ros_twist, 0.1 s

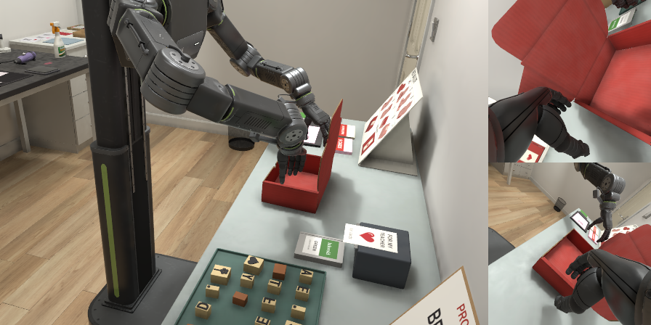R 450 -151 918, 0 -2 -100, 2 100 -2, 40, tips 13 13 104, 18 65 105, 3 66 105, -11 66 102, -23 68 91. L 495 153 904, 9 7 -99, -88 48 -4, 66, tips 13 0 105, 18 -78 105, 3 -79 105, -10 -79 102, -23 -77 91. Base. Camera 590 -1135 1430, -22 87 -44, 96 27 5

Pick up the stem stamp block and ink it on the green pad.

right_twist: {linear: {x: -0.037, y: -0.050, z: 0.016}, angular: {x: -0.07, y: -0.02, z: -0.04}}
right_gripper: {position: 0.041}
right_thumb: {thumb_x: 0.000, thumb_y: 0.000, thumb_z: 0.000}
right_index: {index_x: 0.000, index_y: 0.000, index_z: 0.000}
right_middle: {middle_x: 0.000, middle_y: 0.000, middle_z: 0.000}
right_ring: {ring_x: 0.000, ring_y: 0.000, ring_z: 0.000}
right_little: {little_x: 0.000, little_y: 0.000, little_z: 0.000}
left_twist: {linear: {x: 0.014, y: 0.047, z: -0.005}, angular: {x: 0.12, y: -0.08, z: -0.70}}
left_gripper: {position: 0.066}
left_thumb: {thumb_x: 0.000, thumb_y: 0.000, thumb_z: 0.000}
left_index: {index_x: 0.000, index_y: 0.000, index_z: 0.000}
left_middle: {middle_x: 0.000, middle_y: 0.000, middle_z: 0.000}
left_ring: {ring_x: 0.000, ring_y: 0.000, ring_z: 0.000}
left_little: {little_x: 0.000, little_y: 0.000, little_z: 0.000}
cmd_vel: {linear: {x: 0.000, y: 0.000}, angular: {z: 0.00}}
